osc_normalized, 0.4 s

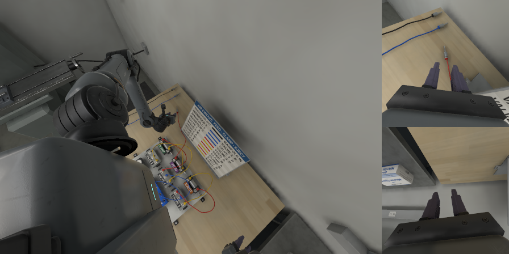R 299 -276 216, 68 1 -73, -18 97 -16, 31. L 221 498 95, 42 54 -73, 83 -55 8, 31. Base. Head 68 69. Camera 181 52 964, 14 34 -93, 93 -37 0

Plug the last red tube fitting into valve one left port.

[0.000, 0.000, 0.000, 0.000, 0.000, 0.000, 0.35, 0.101, 0.063, -0.160, 0.119, 0.034, -0.070, 0.35, 0.000, 0.000, 0.000, 0.000, 0.000]
